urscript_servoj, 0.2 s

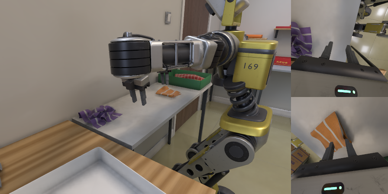R joints 83 44 -95 84 -83 86 -31, 465 -230 66, -19 7 -98, 92 -34 -21, 36. L joints 101 81 -107 133 -84 74 -40, 306 250 123, -1 -24 -97, -100 1 1, 42. Torso joints 334. Base. Camera -150 805 413, 57 -74 -35, -79 -61 1
servoj([1.4539, 0.7659, -1.6505, 1.4631, -1.4565, 1.5063, -0.5337]) # right
rq_move(173) # right
servoj([1.7690, 1.4144, -1.8723, 2.3236, -1.4585, 1.2884, -0.7000]) # left
rq_move(157) # left
set_torso([0.334])
set_base([0.000, 0.000, 0.0000])

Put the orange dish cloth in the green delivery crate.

servoj([1.4706, 0.7896, -1.6466, 1.5337, -1.4857, 1.4820, -0.3801]) # right
rq_move(163) # right
set_base([0.000, 0.000, 0.0001])
